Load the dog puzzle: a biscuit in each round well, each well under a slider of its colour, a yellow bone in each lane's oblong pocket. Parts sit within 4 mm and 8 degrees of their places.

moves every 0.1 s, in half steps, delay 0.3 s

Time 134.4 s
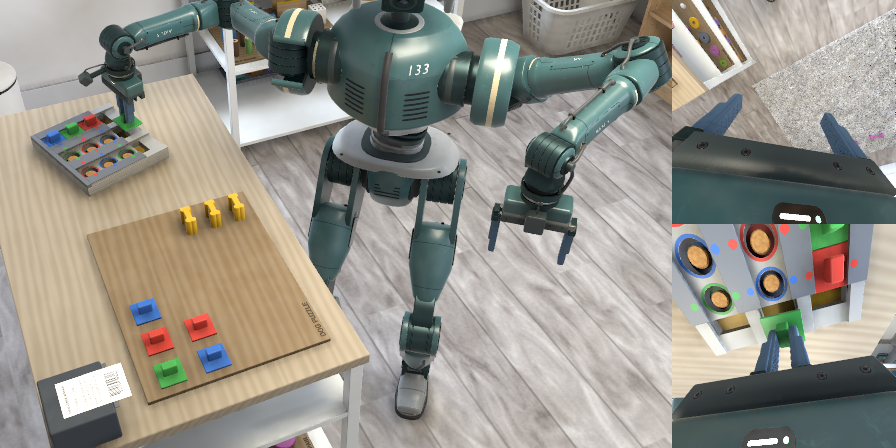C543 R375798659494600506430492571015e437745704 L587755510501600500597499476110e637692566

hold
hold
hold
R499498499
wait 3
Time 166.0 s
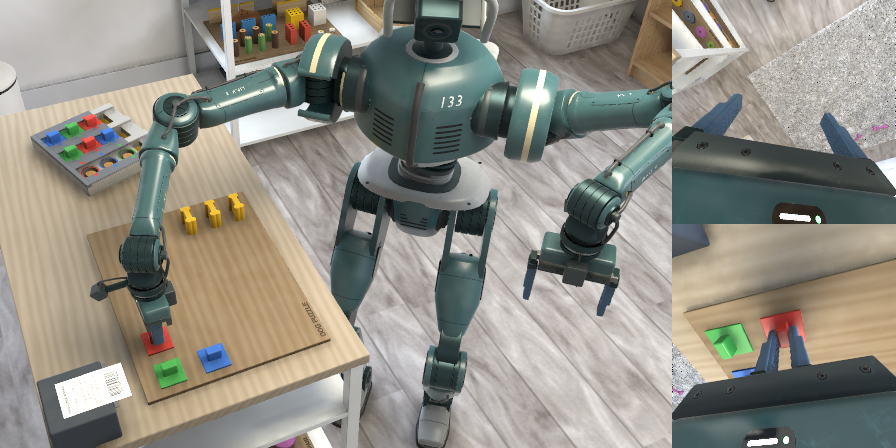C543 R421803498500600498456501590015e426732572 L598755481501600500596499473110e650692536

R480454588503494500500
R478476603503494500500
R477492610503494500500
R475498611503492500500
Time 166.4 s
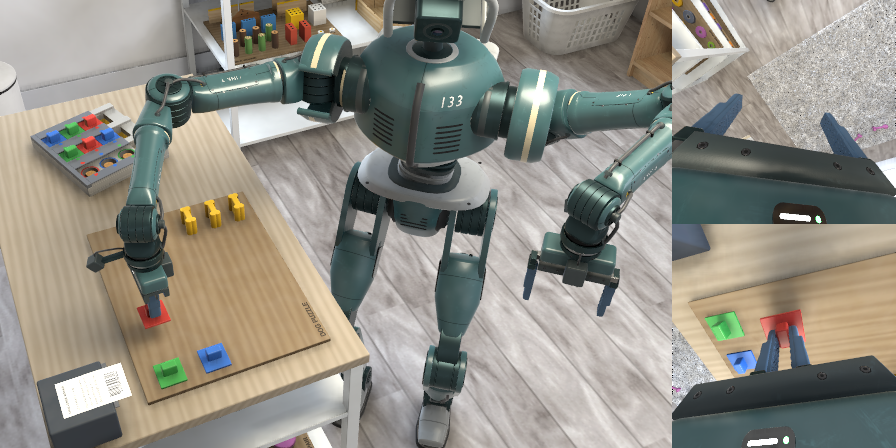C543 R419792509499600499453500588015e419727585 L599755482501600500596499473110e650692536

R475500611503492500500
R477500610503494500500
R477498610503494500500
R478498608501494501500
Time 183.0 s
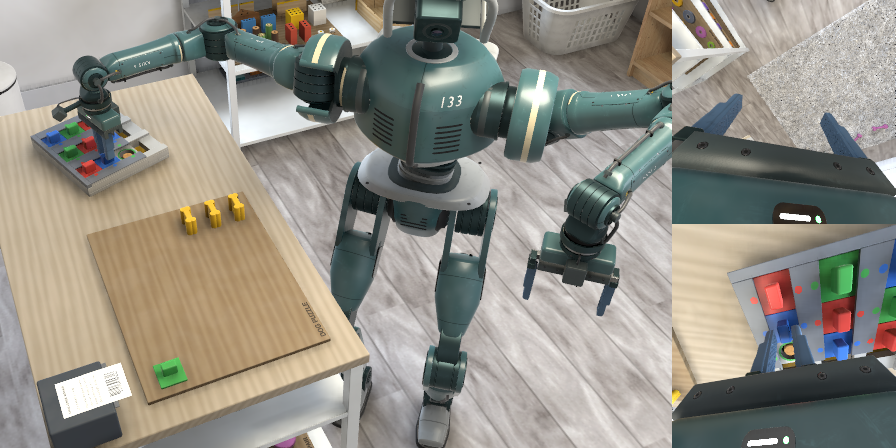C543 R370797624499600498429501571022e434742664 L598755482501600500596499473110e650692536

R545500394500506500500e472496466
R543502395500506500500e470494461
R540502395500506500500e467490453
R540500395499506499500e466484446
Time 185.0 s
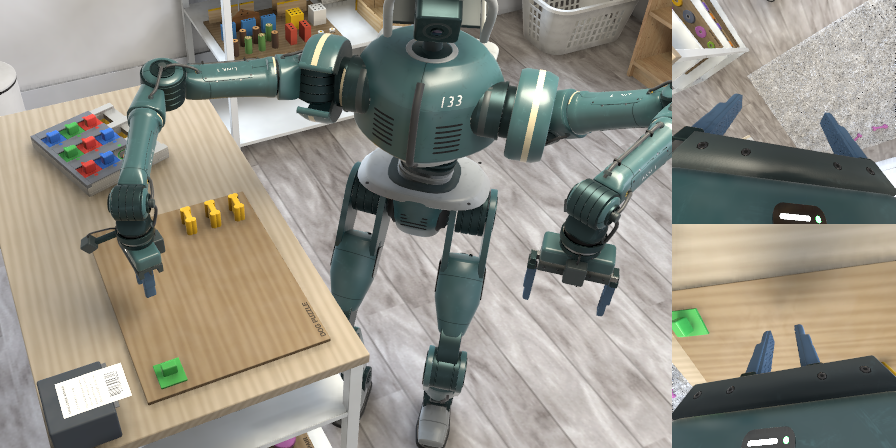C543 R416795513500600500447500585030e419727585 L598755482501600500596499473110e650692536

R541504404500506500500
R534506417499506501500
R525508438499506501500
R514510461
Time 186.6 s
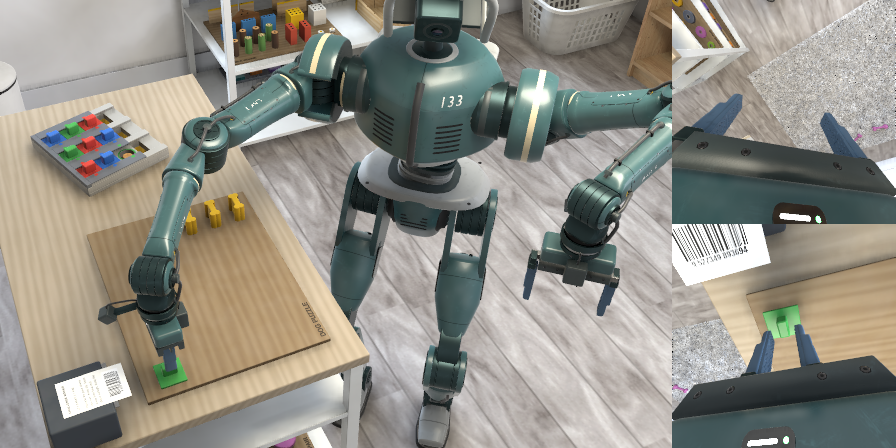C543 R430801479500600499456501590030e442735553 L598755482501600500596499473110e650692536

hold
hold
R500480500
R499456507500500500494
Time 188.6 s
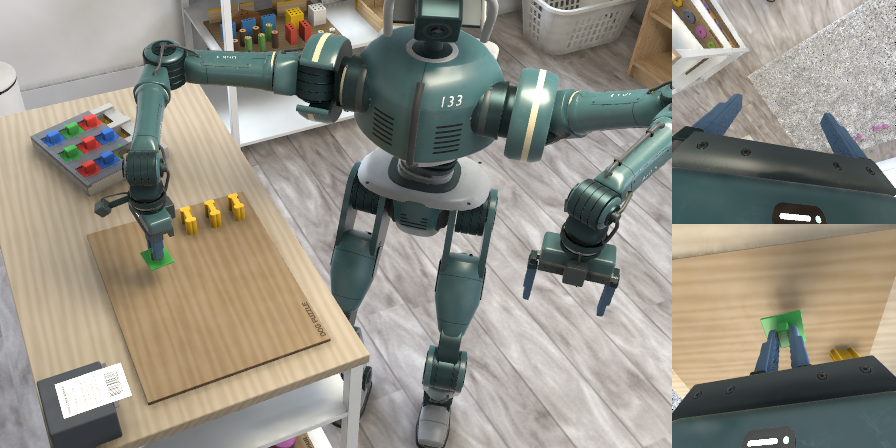C543 R414791545498600501445498583015e415731622 L598755482501600500596499473110e650692536

R474500607503494500500
R475500606503494500500
R475500608503494500500
R475500608503494500500
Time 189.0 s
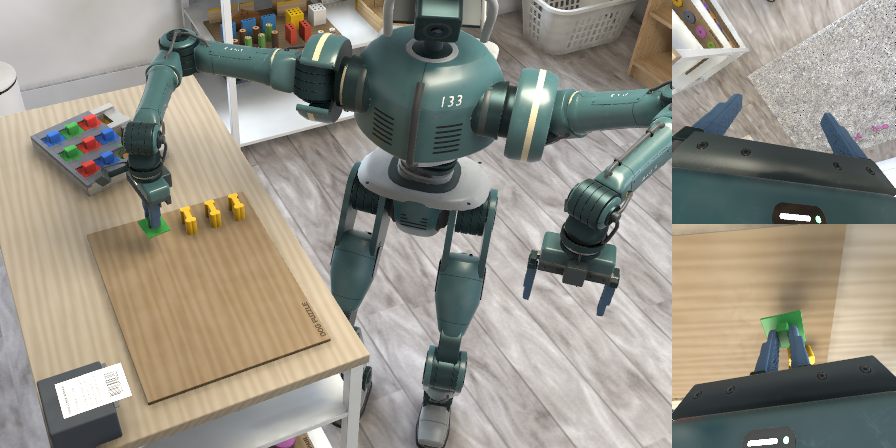C543 R408791568497600502442497581015e421739644 L599755482501600500596499473110e650692536

R474498607e558526573
R474498607501496501500e559524563
R475500606501494501500e557502559
R474500607504494501500e554484553
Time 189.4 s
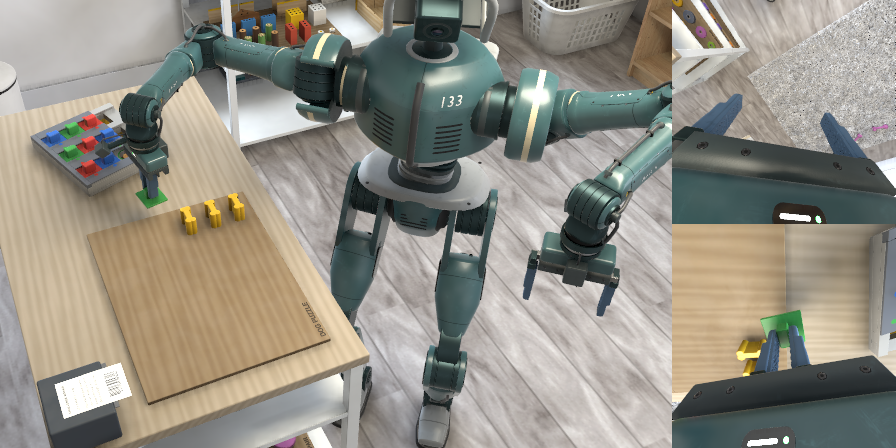C543 R402791591497600503438496578015e432744662 L598755482501600500596499473110e650692536

R474498607504494501500
R474498607501494501500
R477502607501494501500e549496535
R477504604501496501500e545502528
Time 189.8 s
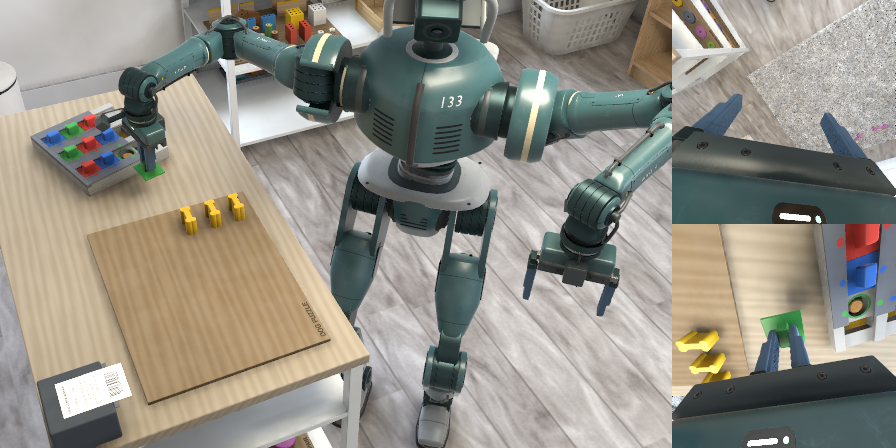C543 R397791613496600504435494576015e444743673 L598755482501600500596499473110e650692536

R476512596503496500500e538504521
R480522583503494500500e527500515
R488528554501494501500e519504509
R494526527501494501500e510506504
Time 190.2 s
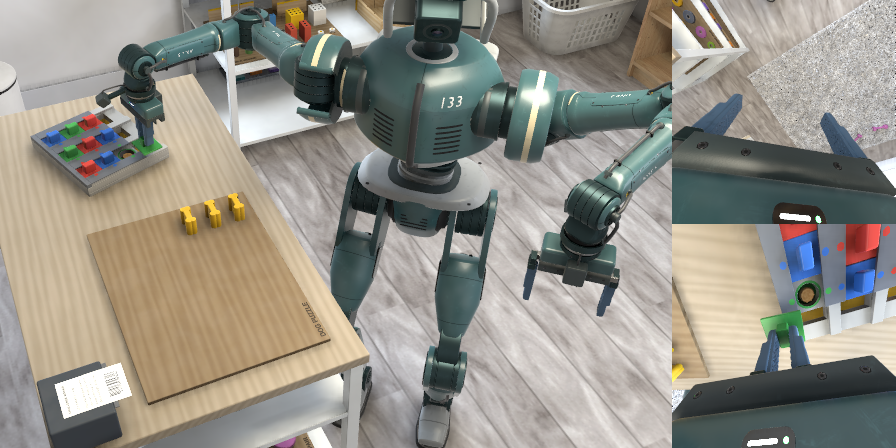C543 R391792636495600504432494573015e454743680 L599755482501600500596499473110e650692536

R497516509
hold
hold
R500500500
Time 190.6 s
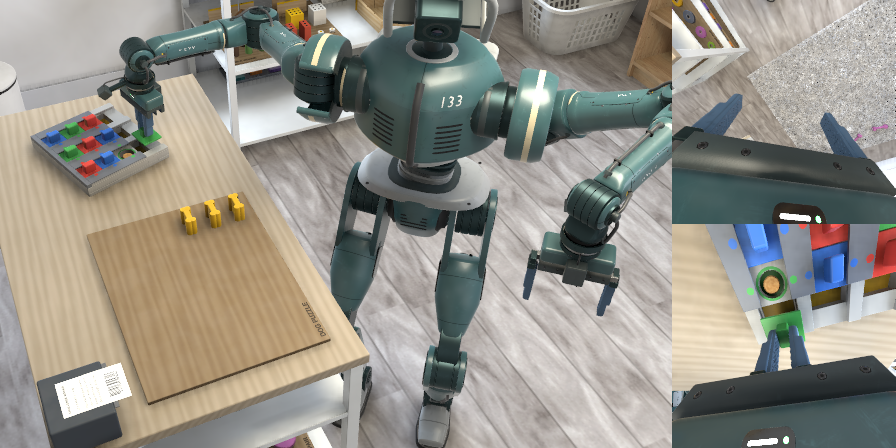C543 R388798646495600505429493570015e457744681 L598755482501600500596499473110e650692536

R500502500
R500506500
R500512497497500500500
R501514496
R504514496
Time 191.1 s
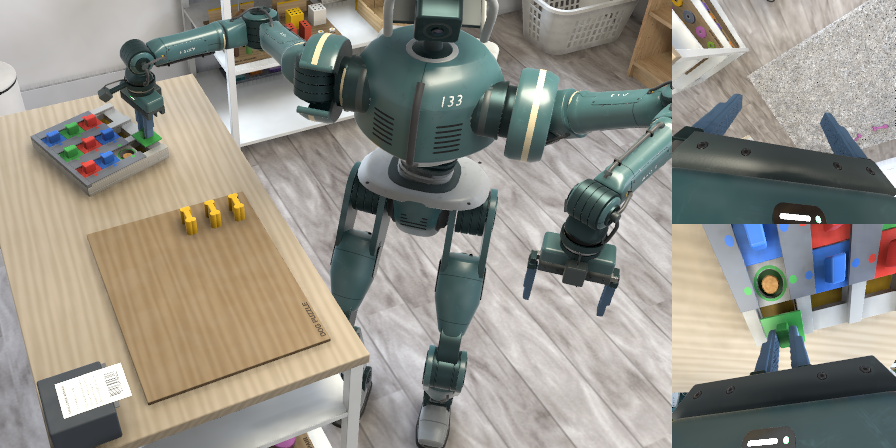C543 R388798646495600505429492570015e457744681 L598755482501600500596499473110e650692536

R501512496493500496500
R494510495488500492500
R487506491490500493500
R481502485
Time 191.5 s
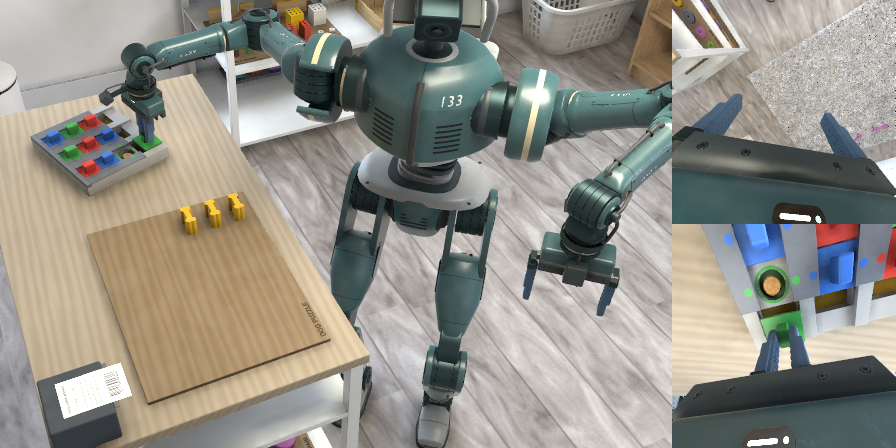C543 R389801645495600504429494570015e457745681 L598755482501600500596499473110e650692536

R477502478499500499500
R472502471501500499500e465506479
R469502468
R468500467
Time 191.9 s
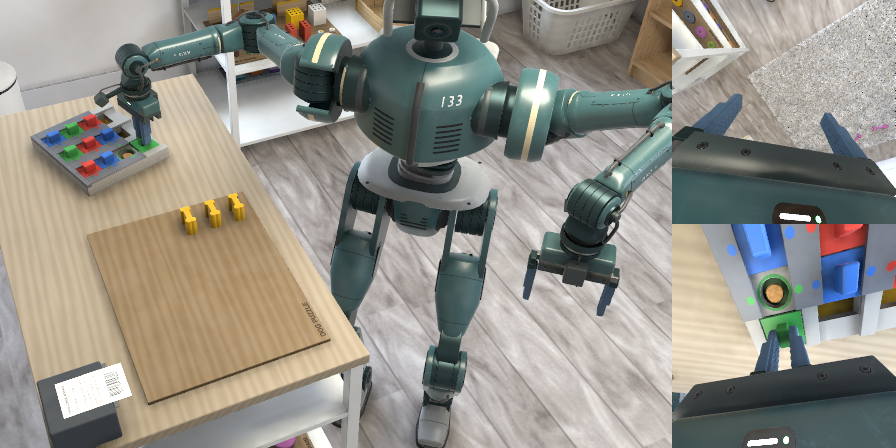C543 R386802643499600498429501570015e452746678 L599755482501600500596499473110e650692536

R474502475
R482502484
hold
hold
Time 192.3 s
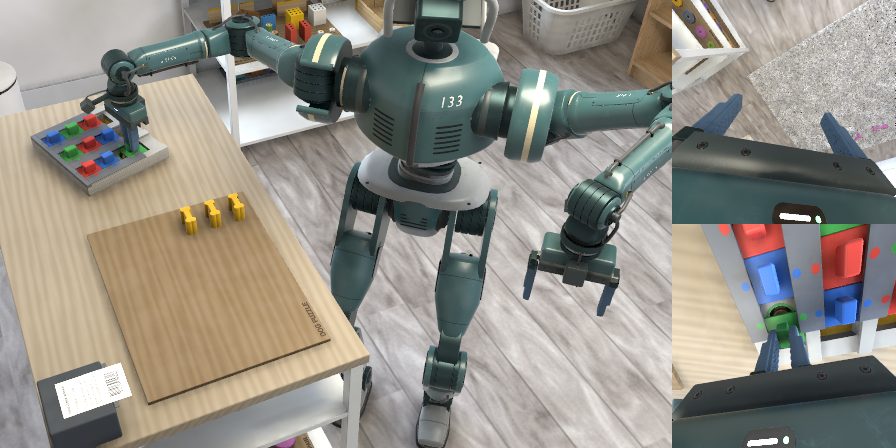C543 R379802636500600498429501570015e445746674 L598755482501600500596499473110e650692536

hold
R500502500501500499510
R500502500501500499507
hold
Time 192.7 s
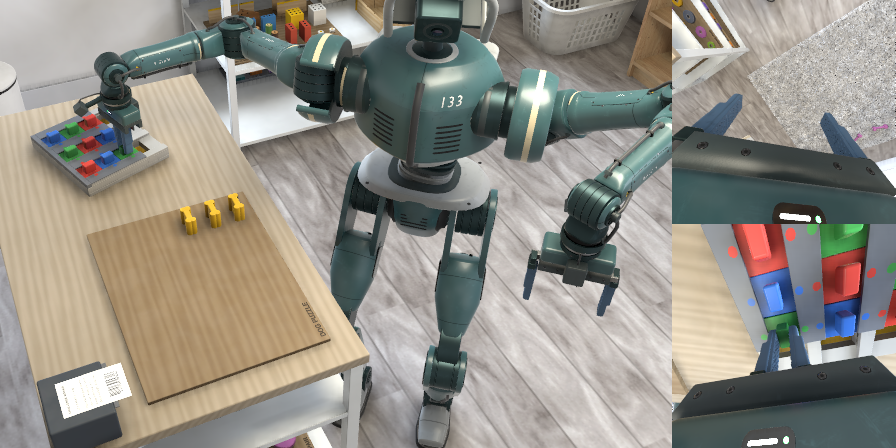C543 R378802635499600498429501570015e444746673 L599755482501600500596499473110e650692536

hold
R500486500
R500466500
R515456481500502500500e503496503
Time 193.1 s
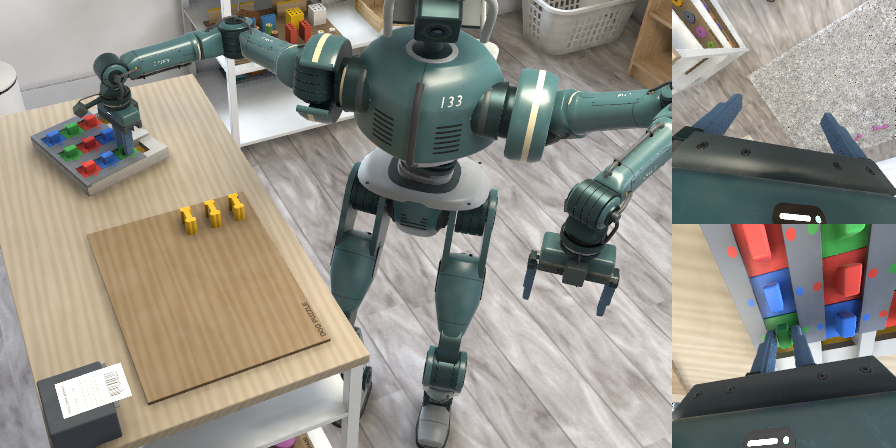C543 R378802635500600499429501570022e444746673 L598755482501600500596499473110e650692536

R539462449500508500500e503500503
R558476423500512500540e501500501
R566488414500512500540e499502499
R568496413500512500540e493506493
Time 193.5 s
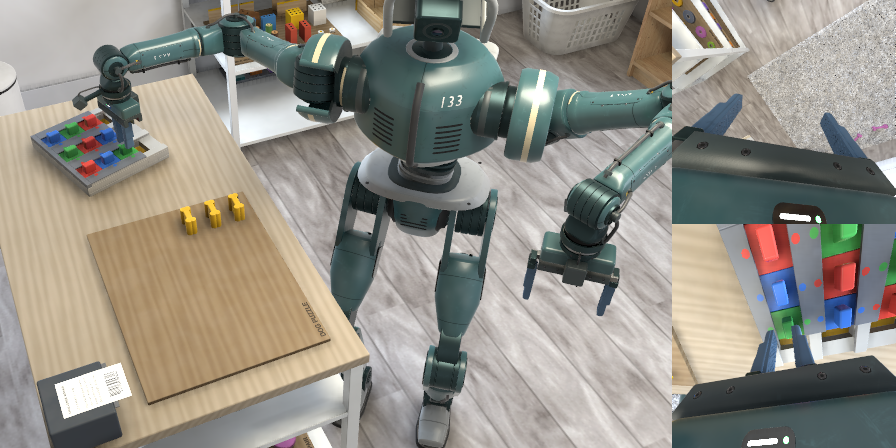C543 R382795630500600499431501572022e444745673 L598755482501600500596499473110e650692536

R569500411500512500500e485506486
R571502410500512500500e478500482
R569502409499512499500e469498474
R569502411499512499500e463498466
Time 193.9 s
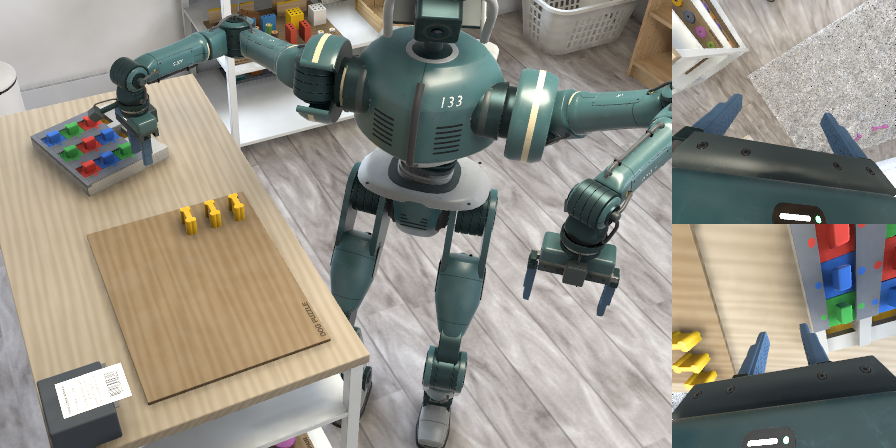C543 R397793612499600499438500578052e443745672 L598755482501600500596499473110e650692536

R568500413499512499500e459494459
R566500414499512499500e455490452
R561502420500512500500e453488448
R550502435500512500500
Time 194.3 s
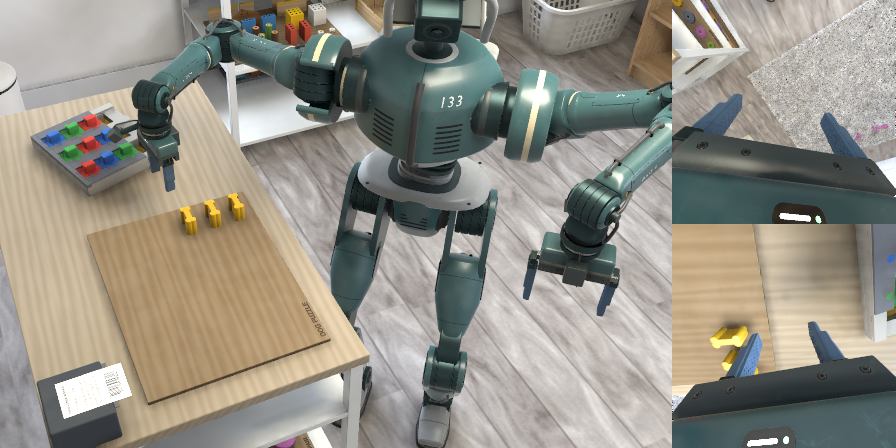C543 R412793593499600499445500583065e435744665 L598755482501600500596499473110e650692536

R534500455499514499500
R520500475499510499500
R508500491
hold
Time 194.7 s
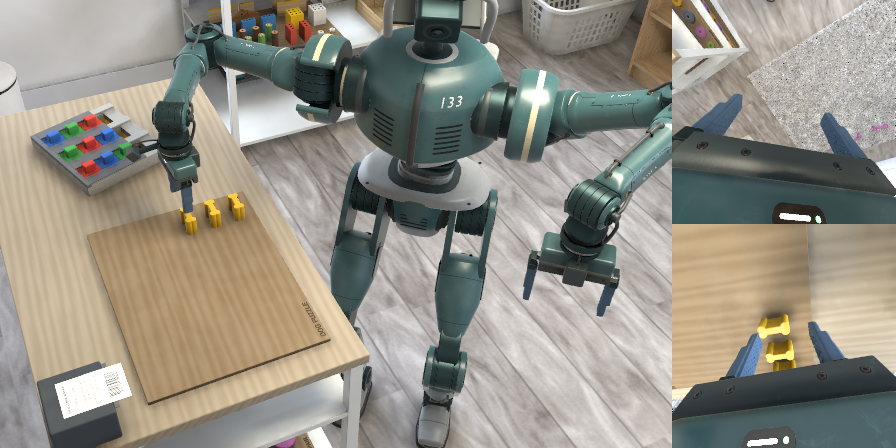C543 R423793579500600500454500589065e427742655 L598755482501600500596499473110e650693536

hold
R501516499500502500500
R504532498
R504542498
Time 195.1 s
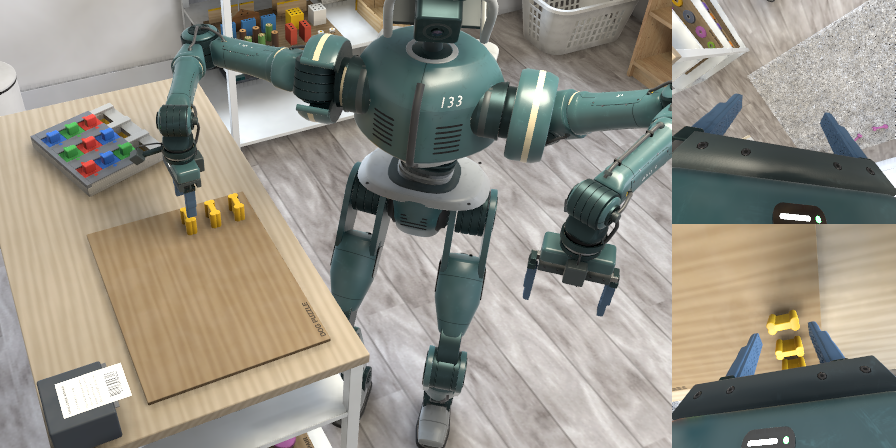C543 R424793578500600499454500589065e426741654 L598755482501600500596499473110e650692536

R501542499499500499481
R500530500
hold
R500502500
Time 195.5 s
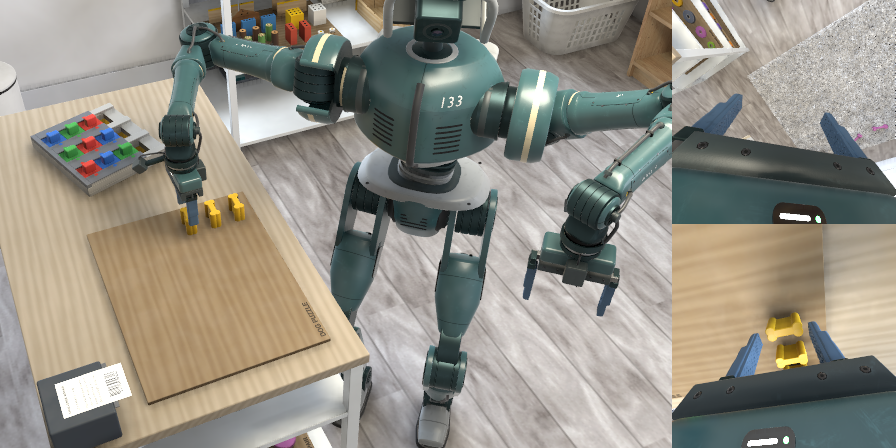C543 R425801578500600500455500589065e426740653 L598755482501600500596499473110e650692536

hold
hold
hold
hold
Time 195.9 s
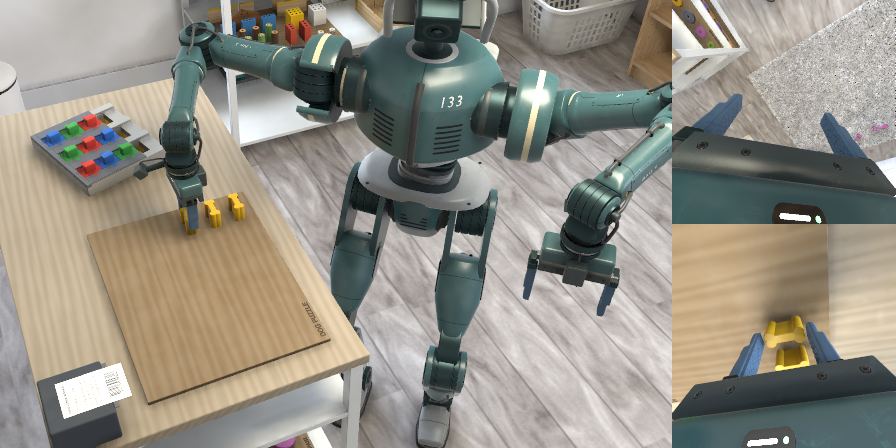C543 R425803578500600499455501589052e426740653 L598755482501600500596499473110e650692536

R500500500500500500494
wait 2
R499478501e503508500
R496454504e506512505
R482438525500498503500e518514525
R466436548500494503500e530514539
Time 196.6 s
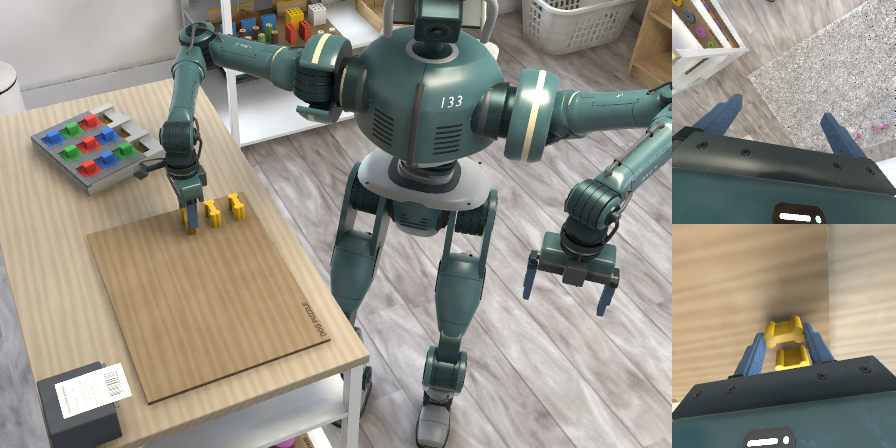C543 R424801578500600499455501589051e426741654 L598755482501600500596499473110e650692536

R450450571500492503500e543518551
R442474585500492503500
R437490591502492504500e553494558
R435496593502492504500
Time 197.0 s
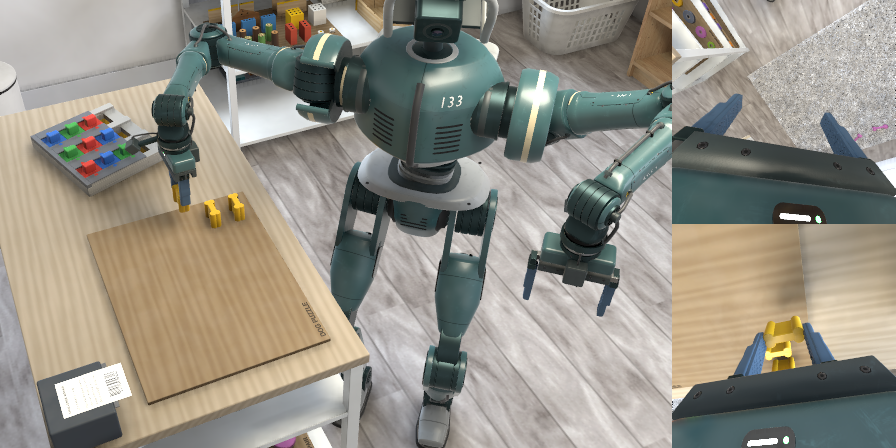C543 R416788589498600498451501587051e432744661 L599755482501600500596499473110e650692536

R437498591500492506500
R437500591500492506500
R437500591502492504500e535500527
R437500591500492503500e527506517
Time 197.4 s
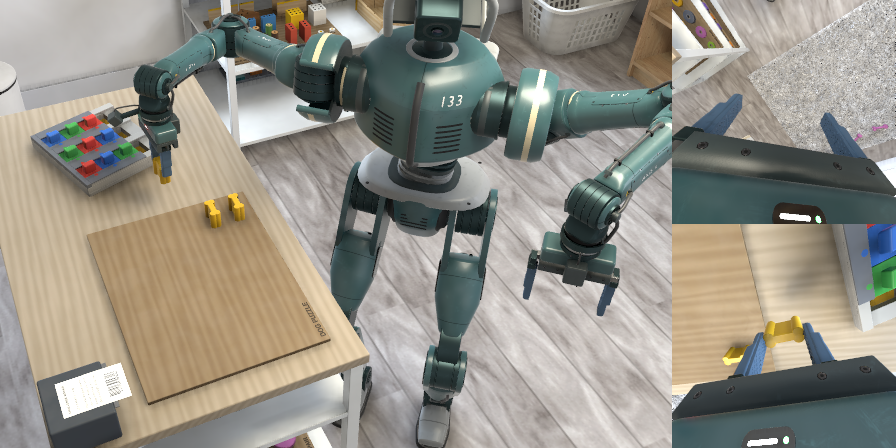C543 R404787606496600498447500585051e443743672 L599755482501600500596499473110e650692536

R436498588499492504500e519502512
R437500591500492506500e513494509
R437500591502492504500e506494505
R438498590502492504500e500496500
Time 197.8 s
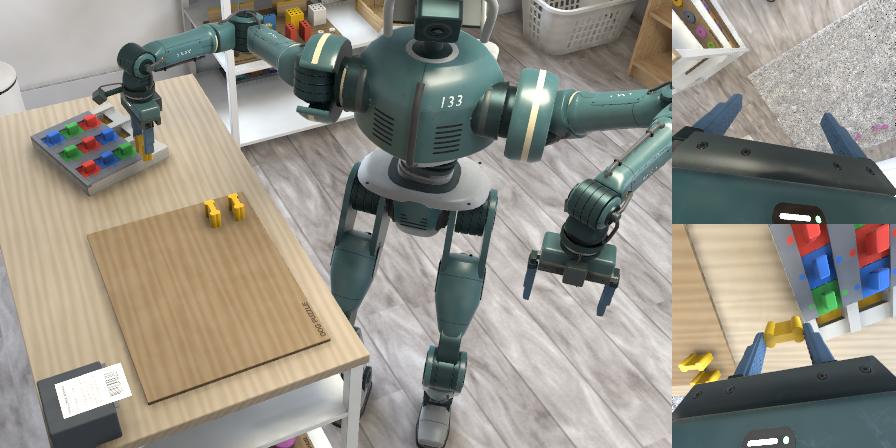C543 R390787625493600497442499581051e449744677 L598755482501600500596499473110e650692536

R436500588500492506500e493496496
R436500588499492504500e486492492
R436500588500492503500e475492485
R436502586502492504500e474492481
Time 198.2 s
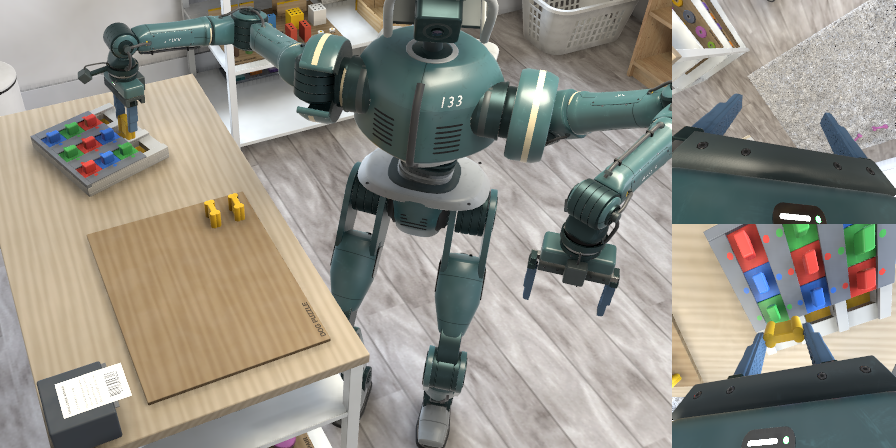C543 R376787645491599496437497578051e450743677 L598755482501600500596499473110e650692536

R442512580500492506500e468492478
R449520570500492506500e468498476
R466526545502492504500
R481526520502492504500
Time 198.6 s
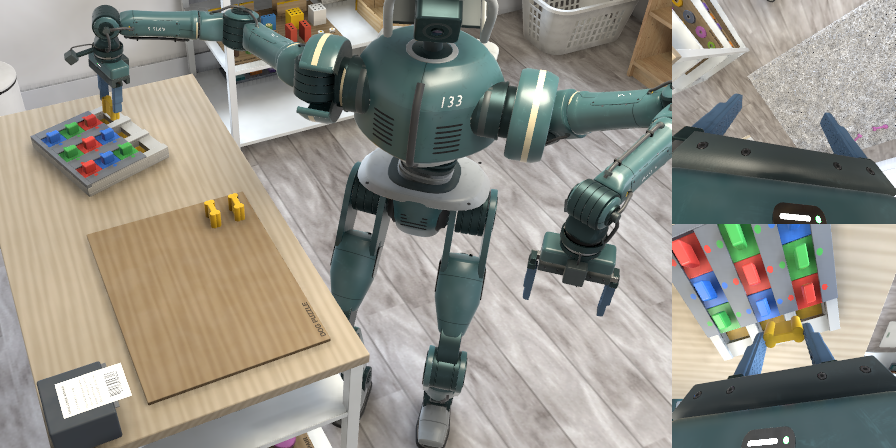C543 R363789663489599495433496574051e444741674 L598755482501600500596499473110e650692536

R490516507
hold
hold
hold
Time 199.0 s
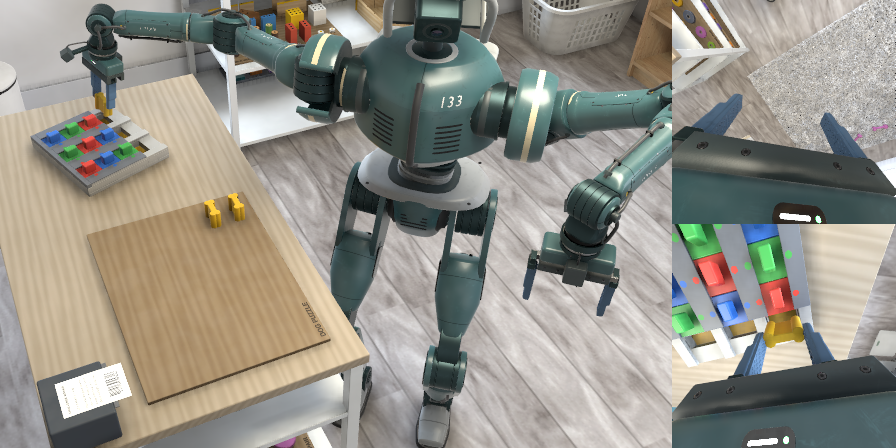C543 R358793670486599494430494571051e441742671 L598755482501600500596499473110e650692536

hold
R499512499499500501500
R497524497496498502500
R497522497
R498514496
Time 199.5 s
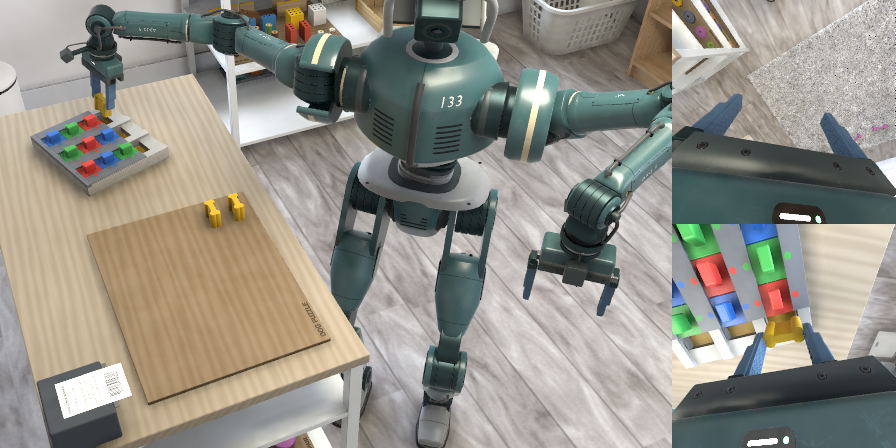C543 R357794670486599494430494571051e441742671 L599755482501600500596499473110e650692536

R504512498
R507512498501502499500
R503512500504502493500
R496512499507500484500
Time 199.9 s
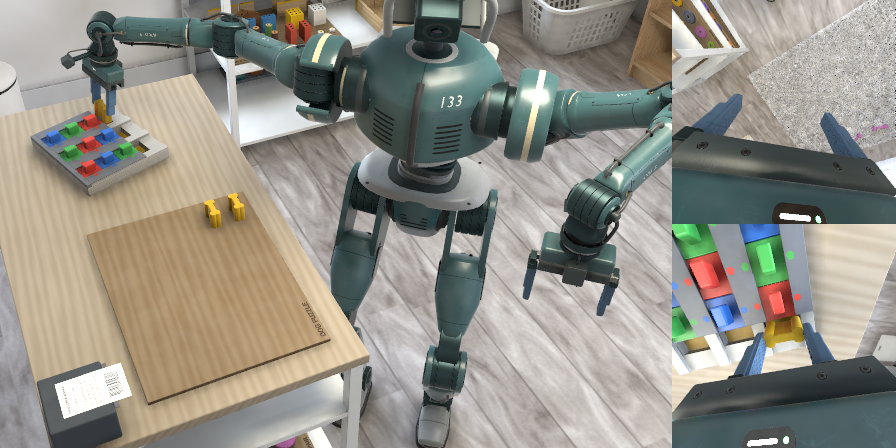C543 R358799669486599493429495570051e441744670 L598755482501600500596499473110e650692536

R494516497508498480500
R496518499506500481500
R497512500504500490500
hold
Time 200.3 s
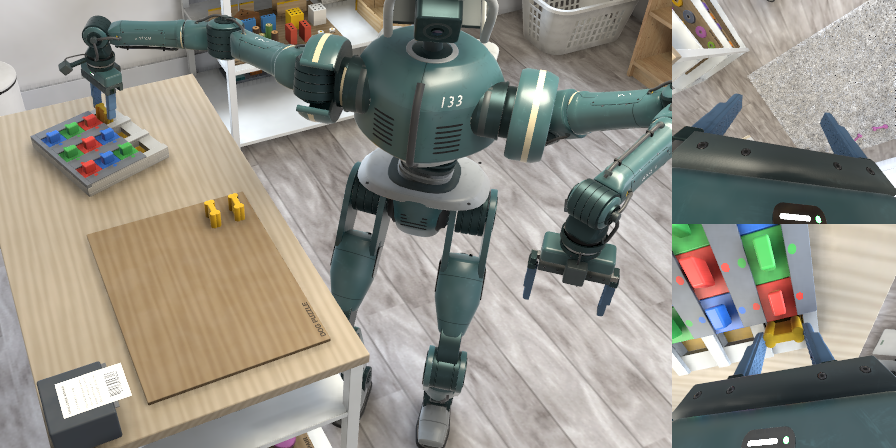C543 R357801669495600497429499570051e435743665 L598755482501600500596499473110e650692536

R500500500500500500500
hold
R500500500500500500510
R500500500500500500508
hold
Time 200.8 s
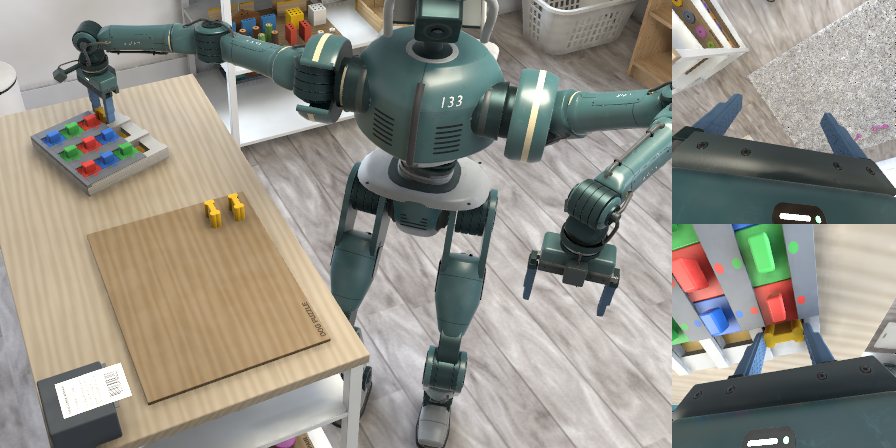C543 R357803669499600498429501570051e432743661 L599755482501600500596499473110e650692536

hold
R499496499
R501478496
R507462490
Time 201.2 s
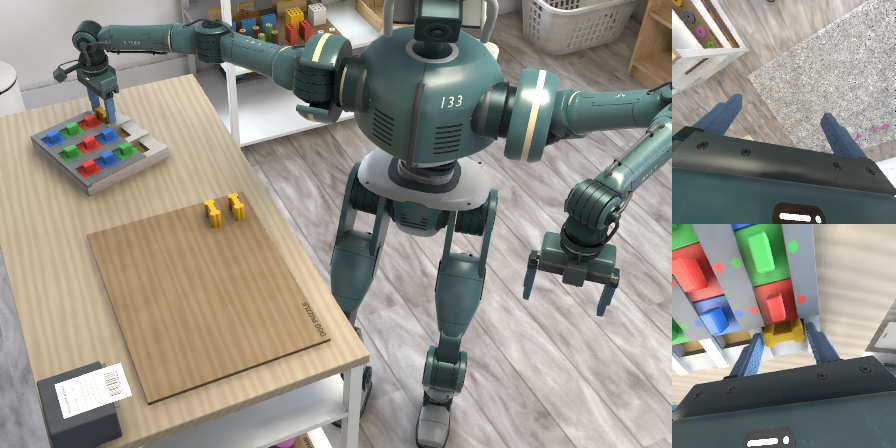C543 R357803669500600498429501570059e432743661 L598755482501600500596499473110e650692536

R524462462500502500500e529496533
R542474432500506500507e542510542
R555486415500508500500
R558494409500506500500
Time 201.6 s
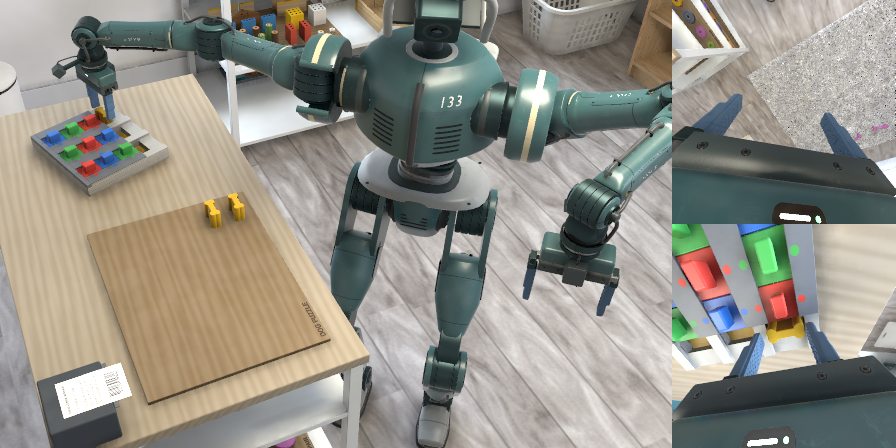C543 R358797667500600498429501570059e435741665 L598755482501600500596499473110e650692536

R559500407501506499500
R561502406500506497500e520514513
R562502405499508499500
R559502405499508499500
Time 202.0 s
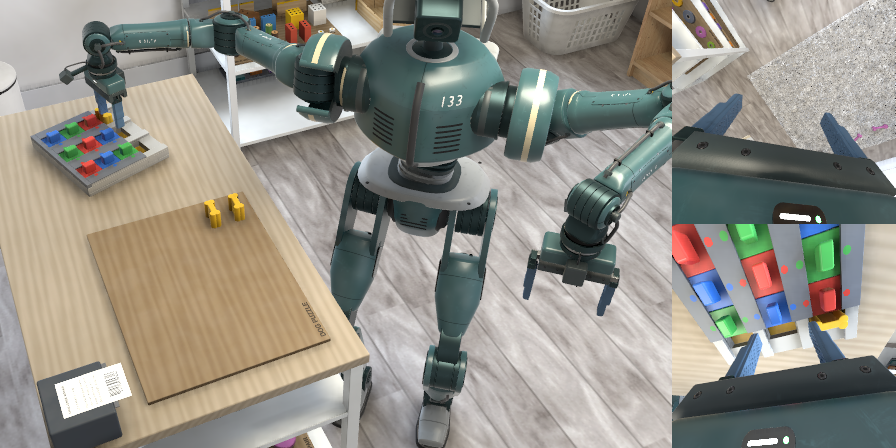C543 R370794649499600499432500573066e443743672 L599755482501600500596499473110e650692536

R560502403499506499500
R560502403499506499500e491508492
R559502405499506499500e485510486
R559502405499506499500e477508478
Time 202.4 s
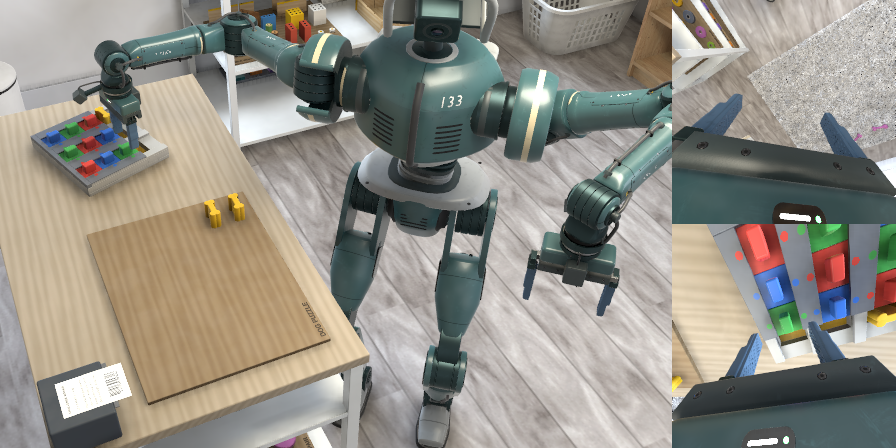C543 R383794629499600500436500577066e444744673 L599755482501600500596499473110e650692536

R559502405500508500500
R561502406500508500500
R561502406499506499500
R559500405499506499500e456494456
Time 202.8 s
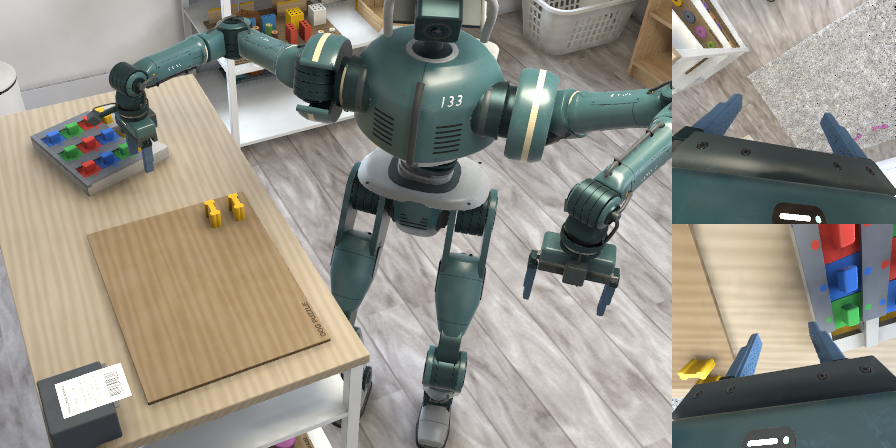C543 R396794609499600499440500580066e440745669 L598755482501600500596499473110e650692536

R559500405499506499500e451494444
R558500406500506500500e448484435
R555500412500506500500e451480432
R551502422499508499500
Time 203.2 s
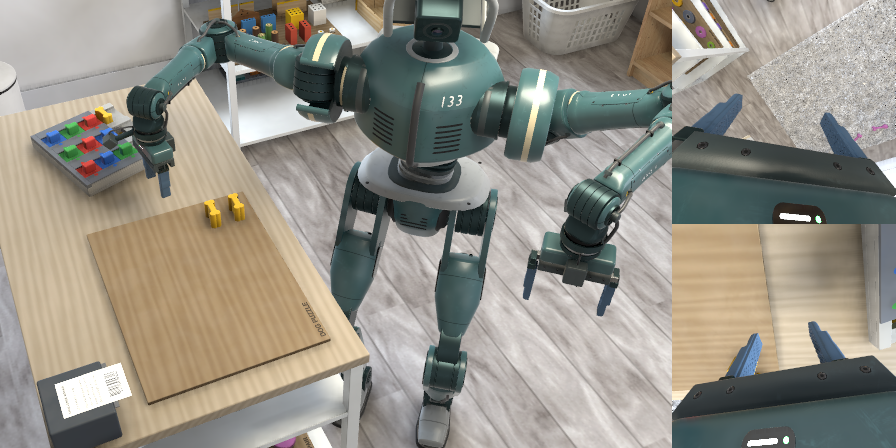C543 R409795589499600500444500583066e431743660 L598755482501600500596499473110e650692536

R539500441499508499500
R524500462499506499500
R513500480
R504500493
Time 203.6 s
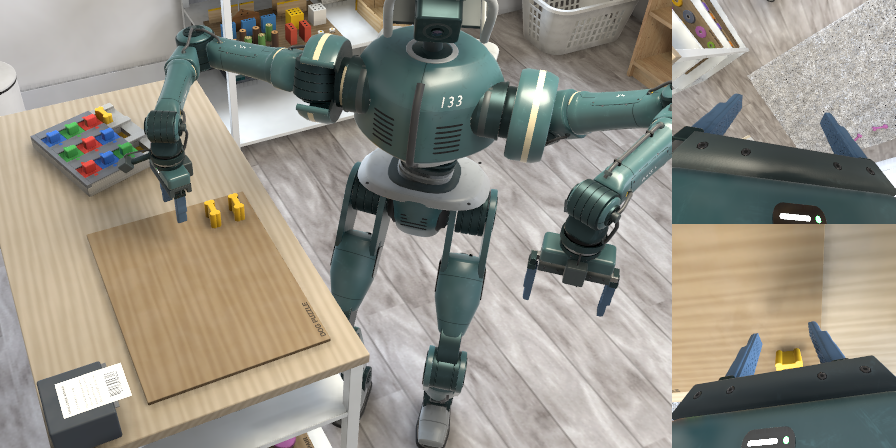C543 R421795572500600500449500586066e422739646 L598755482501600500596499473110e650692536

R500500500500500500500
hold
R500500500
B494504497
